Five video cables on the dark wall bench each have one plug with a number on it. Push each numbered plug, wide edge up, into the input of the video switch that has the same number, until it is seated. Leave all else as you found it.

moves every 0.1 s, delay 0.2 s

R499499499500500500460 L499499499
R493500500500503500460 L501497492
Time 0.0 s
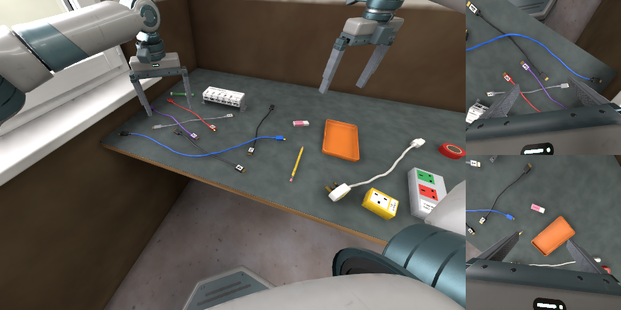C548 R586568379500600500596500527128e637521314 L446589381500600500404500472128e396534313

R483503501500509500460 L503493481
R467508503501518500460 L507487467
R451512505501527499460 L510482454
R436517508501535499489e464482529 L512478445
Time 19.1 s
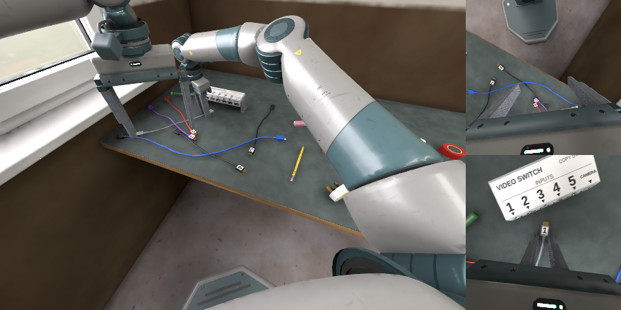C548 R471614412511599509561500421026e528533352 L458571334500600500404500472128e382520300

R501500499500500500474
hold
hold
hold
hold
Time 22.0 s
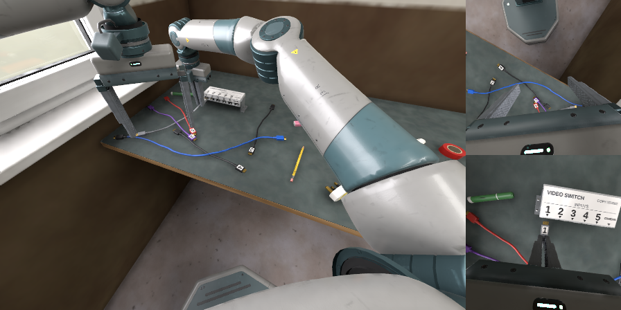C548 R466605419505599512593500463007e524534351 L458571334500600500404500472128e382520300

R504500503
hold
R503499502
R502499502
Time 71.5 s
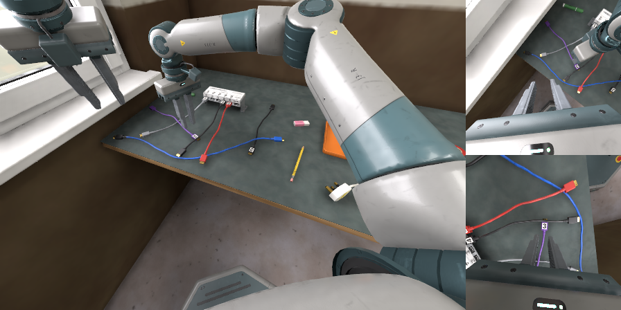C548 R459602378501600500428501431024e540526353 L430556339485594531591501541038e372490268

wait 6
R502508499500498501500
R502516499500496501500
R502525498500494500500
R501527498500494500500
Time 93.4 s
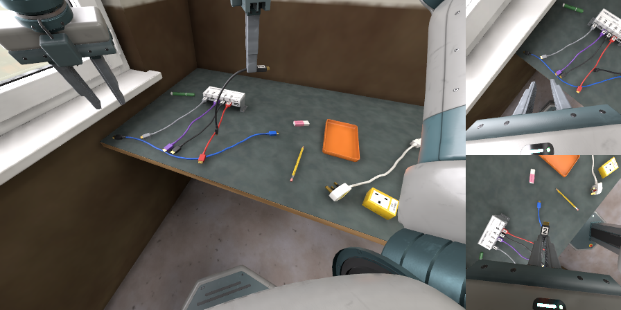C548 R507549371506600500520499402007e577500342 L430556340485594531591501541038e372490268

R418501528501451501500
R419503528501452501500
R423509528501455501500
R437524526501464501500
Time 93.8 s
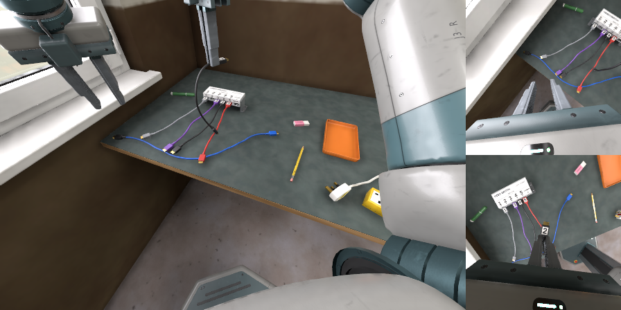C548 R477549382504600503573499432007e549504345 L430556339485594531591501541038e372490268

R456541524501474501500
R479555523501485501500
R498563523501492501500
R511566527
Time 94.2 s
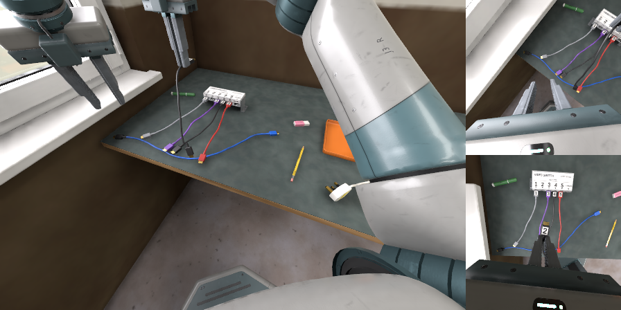C548 R461560391503600504592499460007e531512346 L430556339486594531591501541038e372490268

R517567530
R518564531
R518560531
R516555527
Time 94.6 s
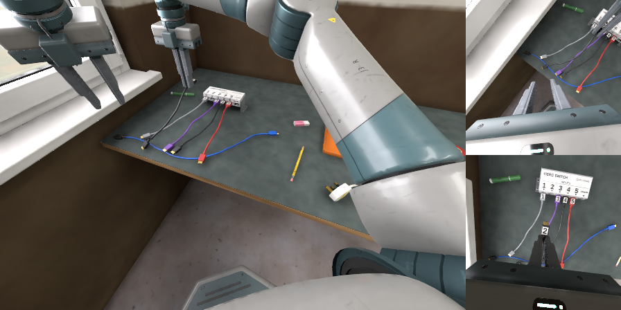C548 R463579399502600505593500463007e534525352 L430556339485594531591501541038e372490268

R515550524
R513543520
R511536517
R509525515
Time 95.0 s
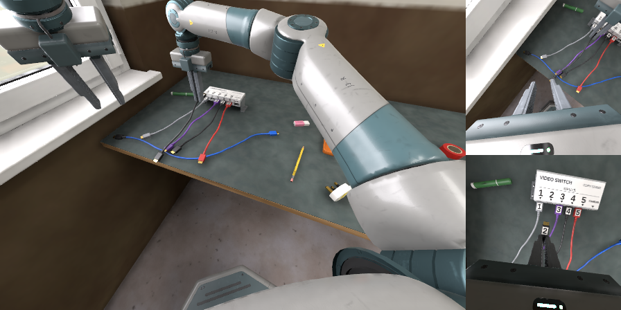C548 R469599409502600505593500463007e536535354 L430556339485594531591501541038e372490268

R508514514
hold
R504501505
hold
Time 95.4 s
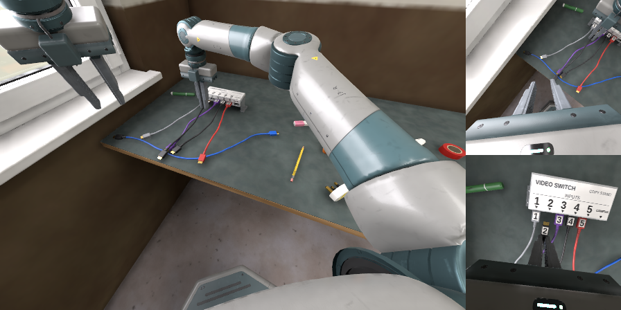C548 R471606414502600505593500463007e535540355 L430556339485594531591501541038e372490268

hold
hold
hold
hold
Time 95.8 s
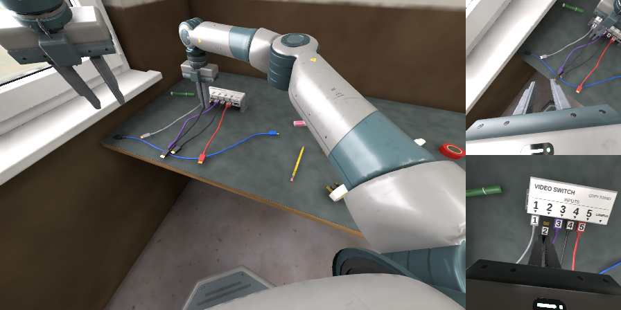C548 R472606414502600505593500463007e535540355 L430556339485594531591501541038e372490268

hold
hold
R502498499
hold
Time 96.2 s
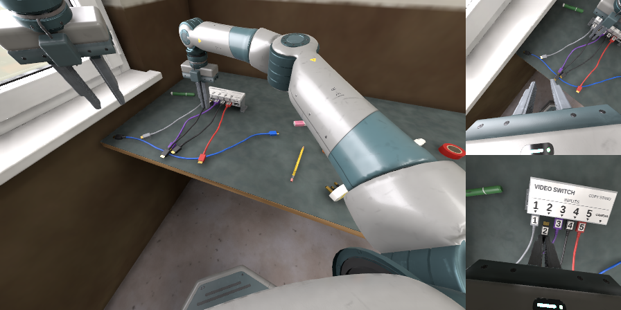C548 R472606414502600505593500463007e535540355 L430556339485594531591501541038e372490268

hold
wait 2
R503499503
R505498506
R505499508
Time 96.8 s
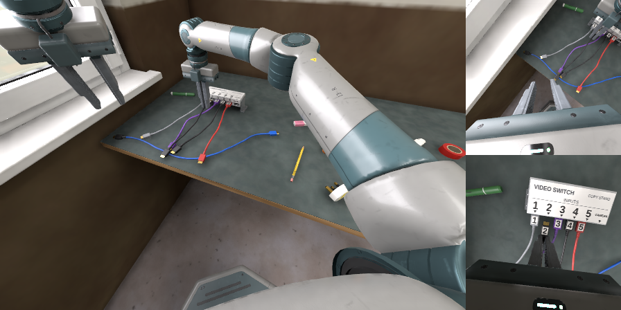C548 R472605415502600505593500463007e535540355 L430556339485594531591501541038e372490268

R504499507
R504500506
R503500504
R503500503
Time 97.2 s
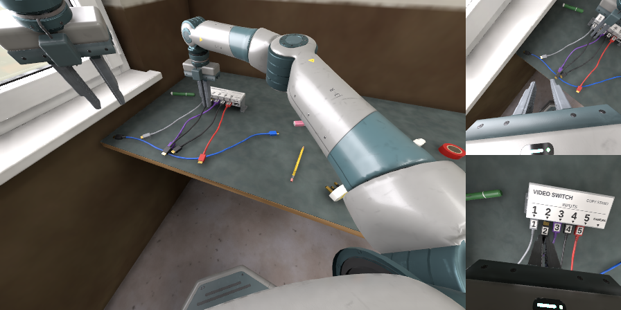C548 R473605417502600505593500463007e533540355 L430556339485594531591501541038e372490268

R504500502501500500500
R503499503
R502499503
R502499504
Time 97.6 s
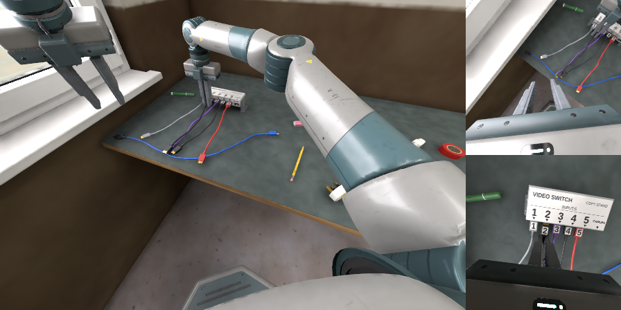C548 R473606418502600505593500463007e533541355 L430556339486594531591501541038e372490268

R503499504
hold
hold
R502499500
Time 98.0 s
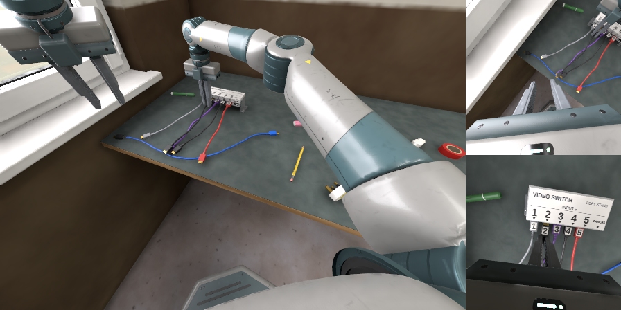C548 R473605418502600504593500463007e532541355 L430556340486594531591501541038e372490268

R500500496
R498499491
R497499487
R497499487e503496500
R499498492499500501500
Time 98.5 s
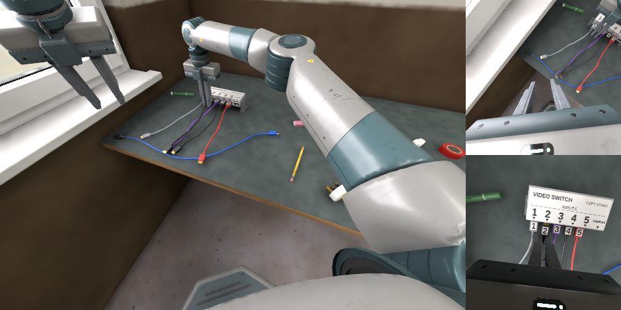C548 R473606417502600506593500463007e535540355 L430556339486594531591501541038e372490268

L501499499
hold
hold
hold
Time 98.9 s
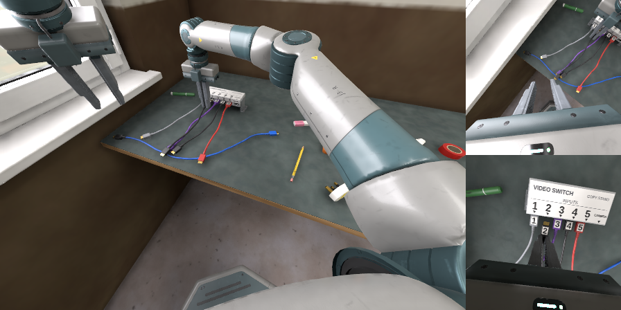C548 R472605415502600505593500463007e536539355 L430556339485594531591501541038e372490268

R501499498 L501499499
hold
hold
hold
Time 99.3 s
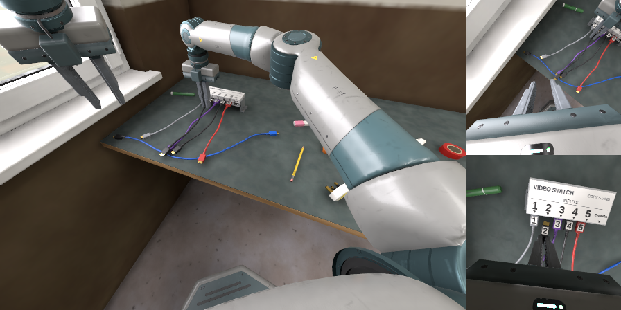C548 R472605414502600505593500463007e536539355 L430556339485594531591501541038e372490268

R502499503
R503498506
R503498508
R503499507
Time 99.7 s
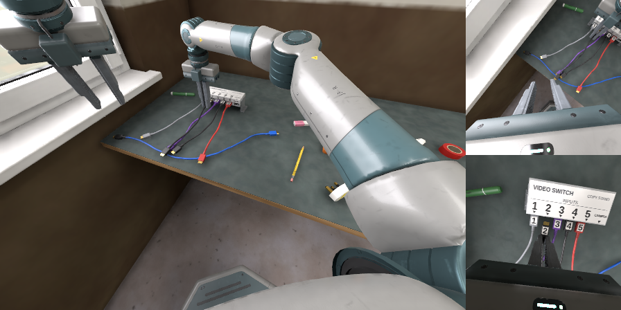C548 R472605416501600505593500463007e535539355 L430556339485594531591501541038e372490268

R504500506501500500500
R504500504
R504500503
R504499502
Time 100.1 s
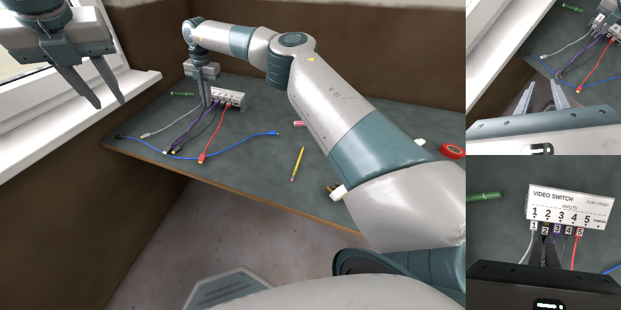C548 R473606418501600505593500463007e534539355 L430556339485594531591501541038e372490268

R502499502
R501499503
R502499503 L501499500
R503499503
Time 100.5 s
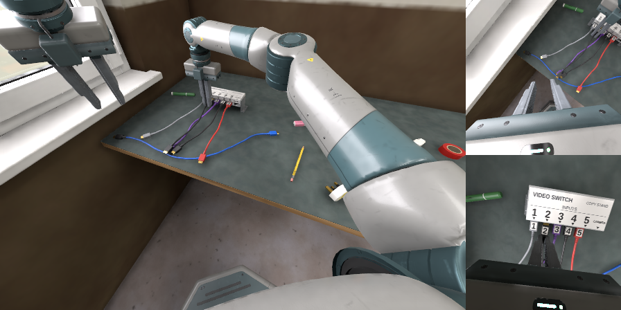C548 R473606418501600504593500463007e533540355 L430556340486594531591501541038e372490268

hold
hold
R505499505502500500500
R506499507
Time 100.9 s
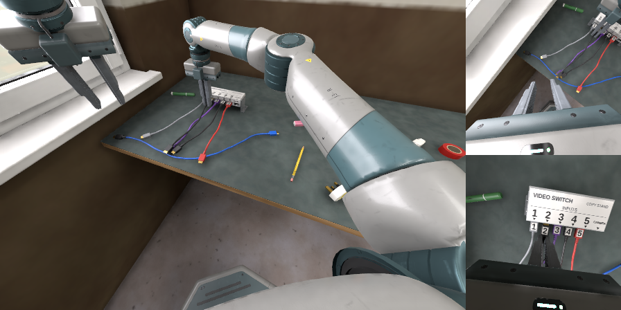C548 R473606418501600504593500463007e533540355 L430556340486594531591501541038e372490268

R508499510503500499500
R508499511
R508499511
hold
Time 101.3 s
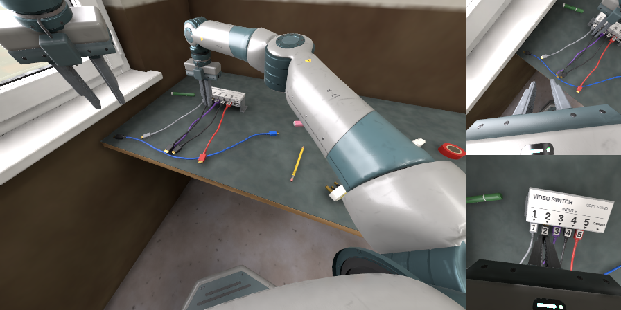C548 R474606420502600505593500463007e532540355 L430556340486594531591501541038e372490268

R504499504502501500500
R502499501501501500500
R501499499
R501499498
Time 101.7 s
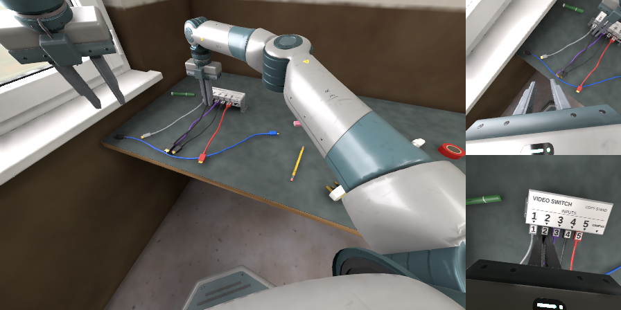C548 R474606420502600505593500463007e532540355 L430556340486594531591501541038e372490268

hold
hold
L501499498
R501498498
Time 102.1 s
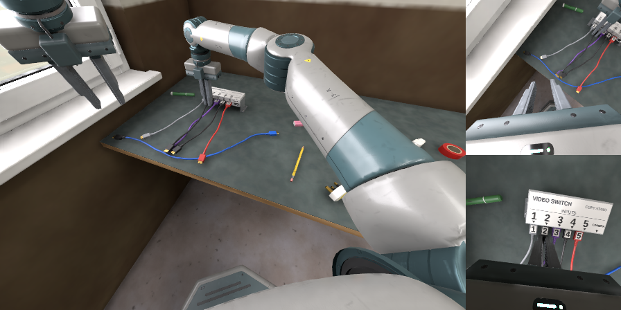C548 R474606419502600505593500463007e532540354 L430556339485594531591501541038e372490268

hold
hold
hold
R501498498500500500517
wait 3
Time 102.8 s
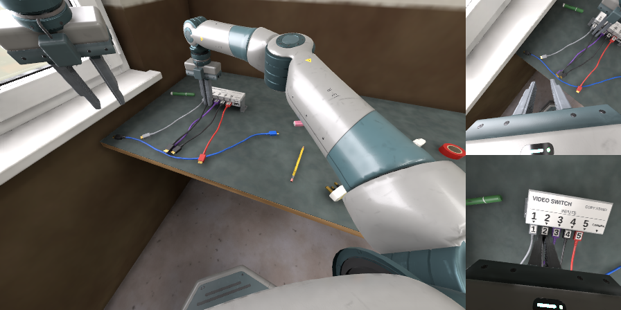C548 R474606419502600505593500463024e532540354 L430556339485594531591501541038e372490267

R501498499
R500487497
R500472495
R503455492499500501500
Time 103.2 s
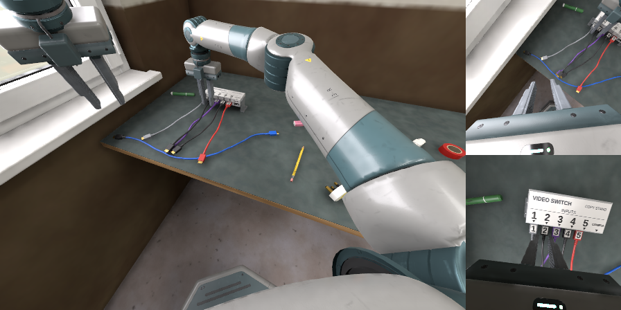C548 R474605419502600505593500463024e532539354 L430556339485594531591501541038e372490268

R507444489498500501500
R512437488497500501500
R515436486496500501500
R515446487
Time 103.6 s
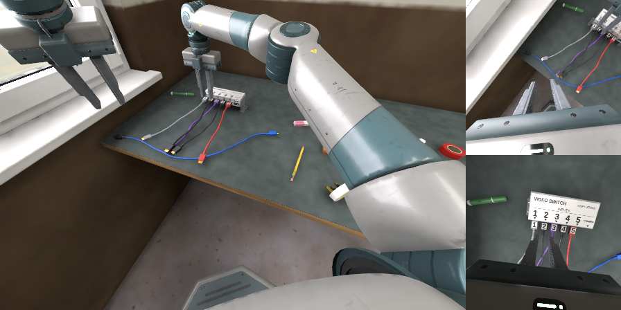C548 R475589417501600504593501463024e534531353 L430556339485594531591501541038e372490268

R512459490497500501500
R508476493
hold
hold
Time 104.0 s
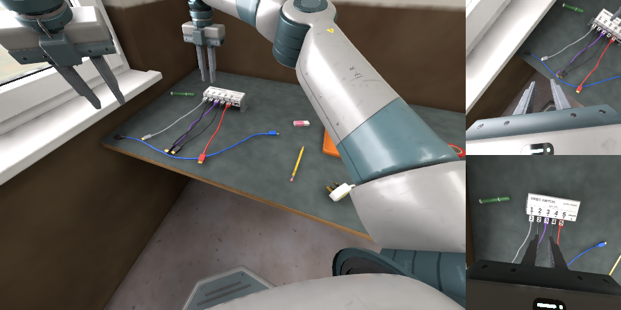C548 R479575414500600501593500463024e536523352 L430556339485594531591501541038e372490268

hold
hold
hold
hold
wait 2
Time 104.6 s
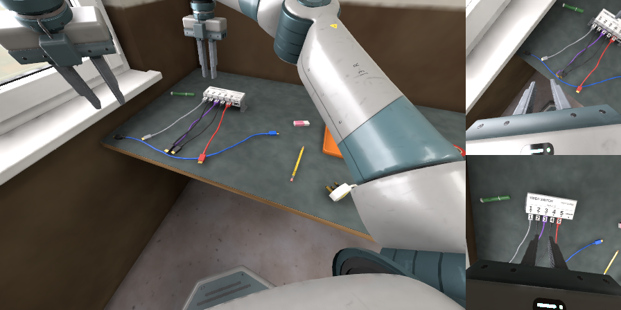C548 R479573413500600500593500463024e536523351 L430556339485594531591501541038e372490268

hold
R502500498500500500540
R502499498500500500540
R501499498500500500540
R501499498500500500540
R501499499500500500528
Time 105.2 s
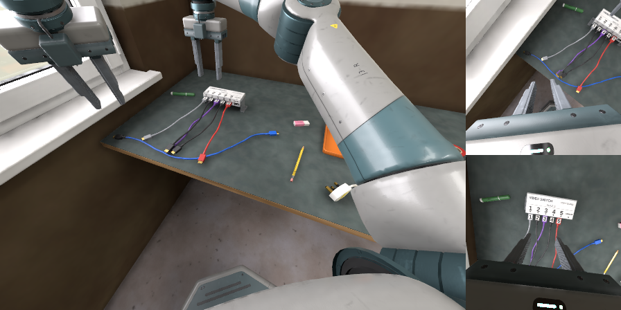C548 R479573413500600500593500463081e536523351 L430556339485594531591501541038e372490268

hold
hold
hold
hold
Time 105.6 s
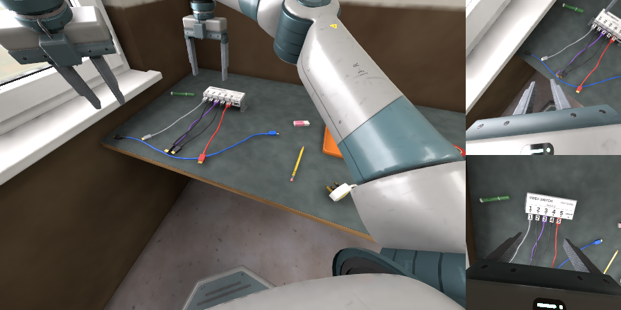C548 R479573413500600500593500463109e536523351 L430556339485594531591501541038e372490268

hold
R501499498
hold
hold
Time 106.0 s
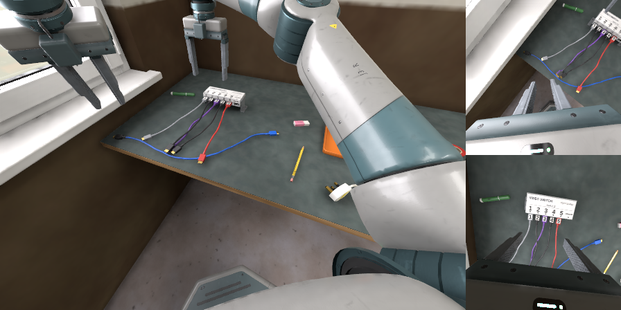C548 R479573413500600500593500463109e536523351 L430556339485594531591501541038e372490268

hold
hold
hold
hold
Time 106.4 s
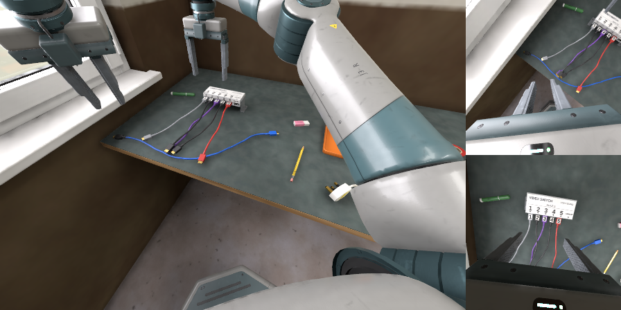C548 R479573413500600500593500463109e536523351 L430556339485594531591501541038e372490268

done
